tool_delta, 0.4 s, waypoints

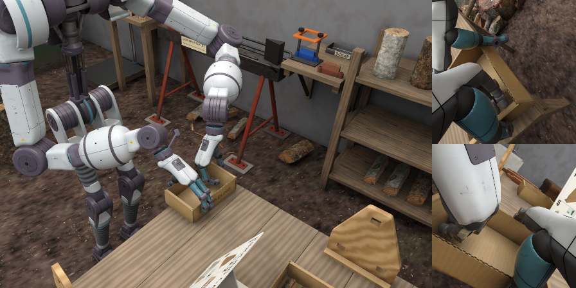R -79 950 907, 10 99 -9, 72 -13 -68, 119, tips 21 -39 135, 30 156 135, 5 152 138. L 20 936 1013, 44 90 1, 64 -32 70, 25, tips 21 -38 153, 30 -85 155, 5 -82 154. Base. Camera 1772, 1 62 79, 100 -1 0

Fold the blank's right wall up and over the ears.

R499498507501500499500t501503502i499491505m500500500 L500501502500500500484t501487496i500512497m501505499 B500500500
